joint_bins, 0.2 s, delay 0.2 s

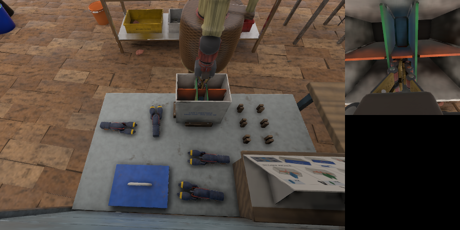R joints -8 10 51 107 1 12 -9, 410 54 146, 0 0 -100, 28 -96 0, 0. Torso joints 356. Base. Camera 951 100 821, -44 -18 -88, -32 95 -4

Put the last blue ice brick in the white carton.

128 127 128 129 125 128 129 0 128 128 128 128
